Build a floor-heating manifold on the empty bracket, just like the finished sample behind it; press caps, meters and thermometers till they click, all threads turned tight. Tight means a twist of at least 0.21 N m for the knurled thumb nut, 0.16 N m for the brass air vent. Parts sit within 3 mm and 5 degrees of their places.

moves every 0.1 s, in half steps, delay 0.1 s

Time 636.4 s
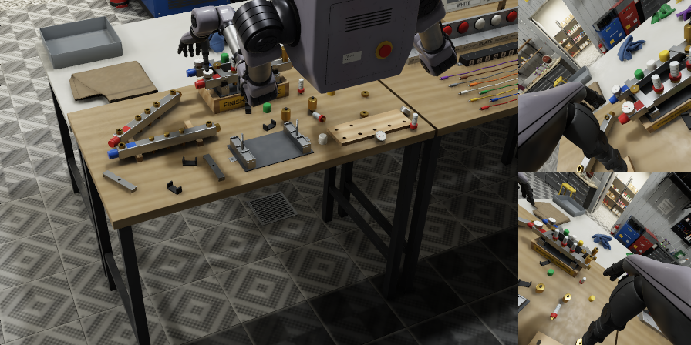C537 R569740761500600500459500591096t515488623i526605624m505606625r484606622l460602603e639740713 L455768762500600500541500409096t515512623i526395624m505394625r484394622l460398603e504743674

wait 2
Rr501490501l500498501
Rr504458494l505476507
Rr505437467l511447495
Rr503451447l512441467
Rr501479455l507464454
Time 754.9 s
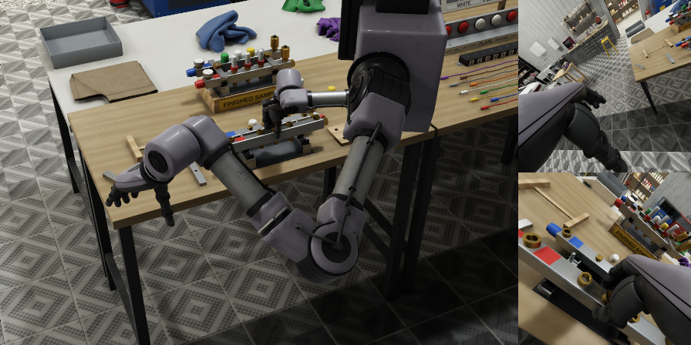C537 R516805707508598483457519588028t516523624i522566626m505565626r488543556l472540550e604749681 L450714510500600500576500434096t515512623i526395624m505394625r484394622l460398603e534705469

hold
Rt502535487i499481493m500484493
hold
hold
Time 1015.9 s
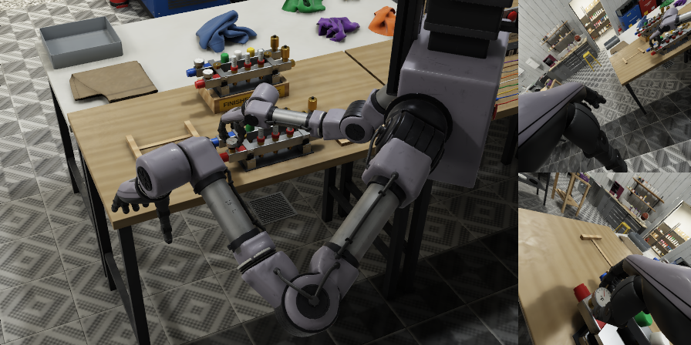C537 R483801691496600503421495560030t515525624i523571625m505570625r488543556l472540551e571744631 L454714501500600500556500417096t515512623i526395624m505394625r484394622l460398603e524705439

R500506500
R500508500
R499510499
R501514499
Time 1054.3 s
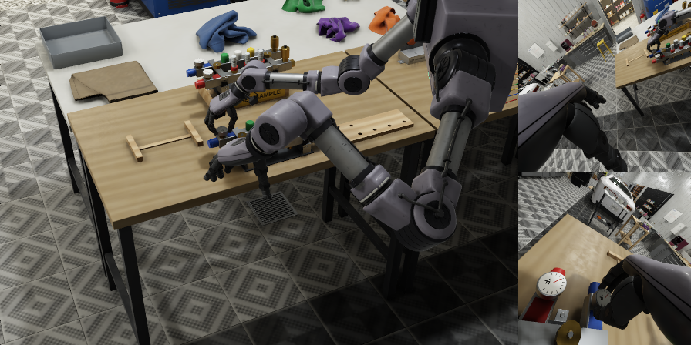C537 R474804711498600500401498488029t514524624i522567626m505569625r488543556l472541551e573742689 L497714530500600500576500435096t515512623i526395624m505394625r484394622l460398603e581705489

R500488503t506536486i498480493m500481492
R497494500t505529491i499484495m500485494
hold
Rt504529491
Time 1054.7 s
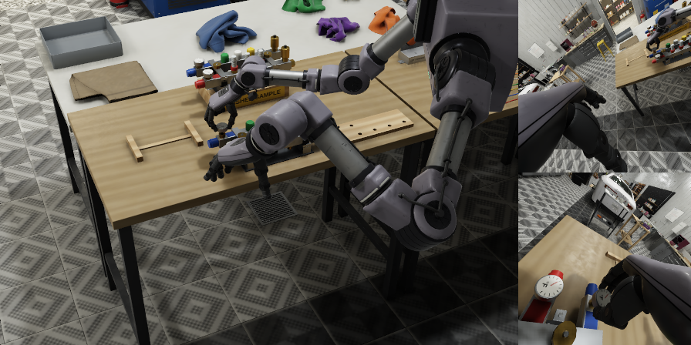C537 R474801711499600501401499488029t515523624i522567626m505568625r488543556l472541551e573741689 L497714530500600500576500435096t515512623i526395624m505394625r484394622l460398603e581705489

hold
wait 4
R500500500500498500500
R500502500499498501500
R500504500499498501500
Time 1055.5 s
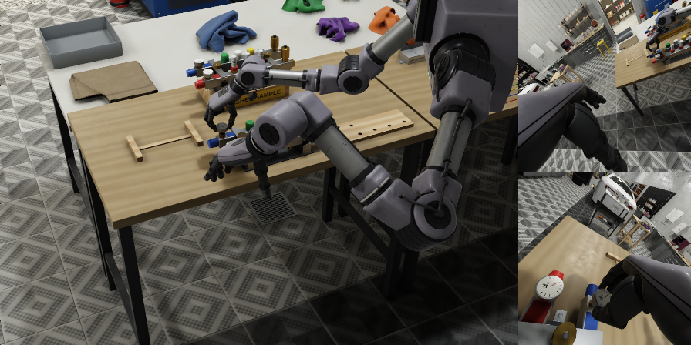C537 R473801711499600500401499488030t515523624i522567625m505568625r488543556l472541551e573741689 L497714530500600500576500435096t515512623i526395624m505394625r484394622l460398603e581705489

R500506500
R500508500
R500508500
R500510500
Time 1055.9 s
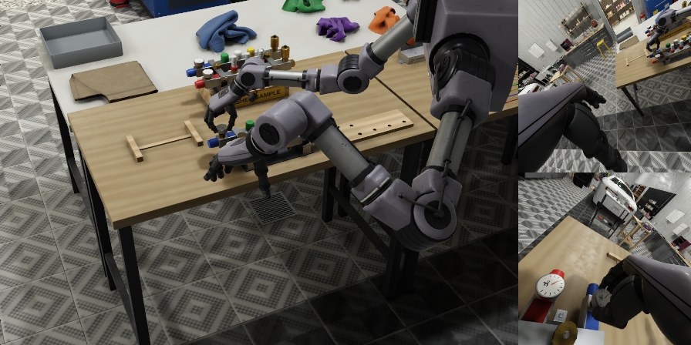C537 R473802711498600500401498487030t515523624i522567625m505568625r488543556l472541551e573741690 L497714530500600500576500435096t515512623i526395624m505394625r484394622l460398603e581705489

R500512500
R500514500t503532490i499483495m500485494
R500498500t503536487i498482494m500484493
Rt504538486i498481494m500483493
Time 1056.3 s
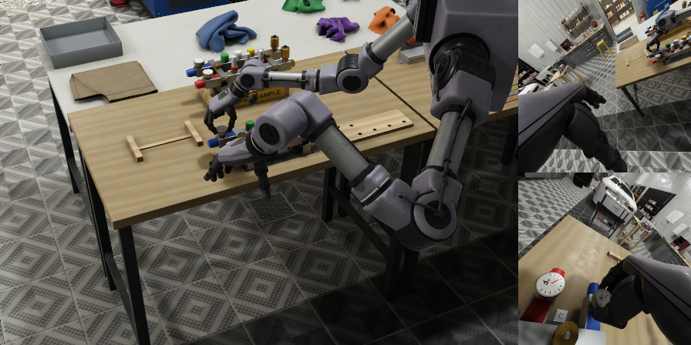C537 R473803711498600500401498487030t515522625i522566625m505567625r488543556l472541551e572741689 L497714530500600500576500435096t515512623i526395624m505394625r484394622l460398603e581705489

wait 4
R500500500
hold
R501502501
R503506500
R506510500
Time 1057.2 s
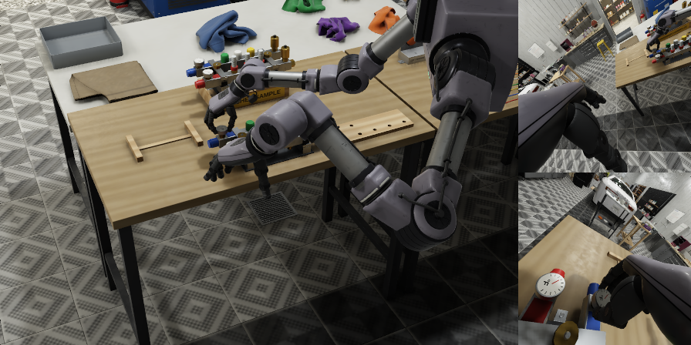C537 R473803711498600500401498487029t515523624i522566626m505568625r488543556l472541551e573741689 L497714530500600500576500435096t515512623i526395624m505394625r484394622l460398603e581705489

R507516499t505541483i498479492m500481491
R508518500
R510522498
R511524500m500481492
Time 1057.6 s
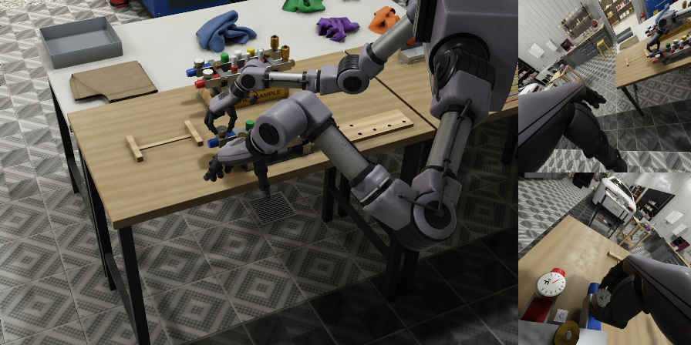C537 R473804711497600500401497487029t515523624i522566625m505567624r488543556l472541551e573741689 L497714530500600500576500435096t515512623i526395624m505394625r484394622l460398603e581705489

R511528500
R510528498
R510526498
R513528498
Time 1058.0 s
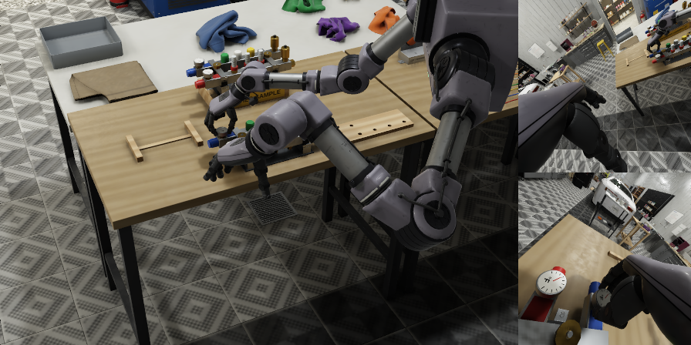C537 R473805711497600500401497487029t515523624i522566625m505568624r488543556l472541551e573741689 L497714530500600500576500435096t515512623i526395624m505394625r484394622l460398603e581705489

R503500500500500500500
hold
hold
hold
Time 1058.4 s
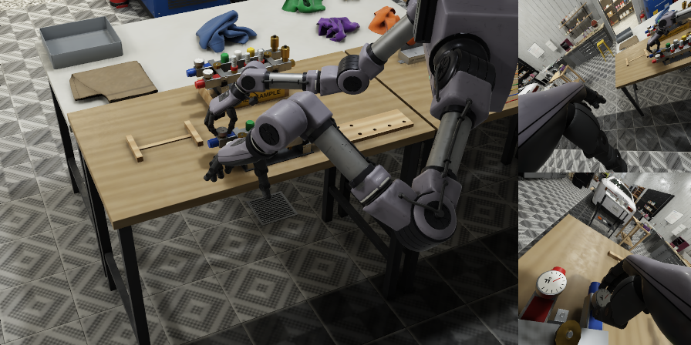C537 R473805711497600500401497487029t515523624i522566625m505568625r488543556l472541551e573741689 L497714530500600500576500435096t515512623i526395624m505394625r484394622l460398603e581705489

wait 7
R501500499
R501496499
hold
hold
hold
hold
hold
hold
R500496500
hold
hold
hold
hold
hold
R500494500
R500492500
R500488500
R499482501
